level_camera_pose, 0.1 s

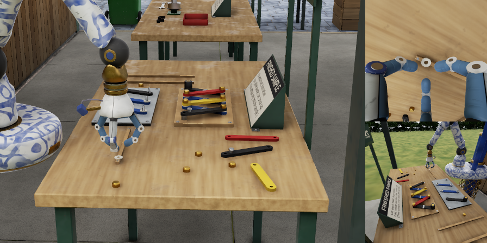R -168 593 1466, 0 100 -1, 10 1 100, 34, tips 0 -25 133, 22 12 132, -21 12 132. Base. Camera 1491, 0 34 94, 100 0 0
R458648617500600499510501600034t500500500i500500500m500500500 B500500500

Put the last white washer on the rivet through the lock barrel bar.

R458652617501600500509500600033t500501500
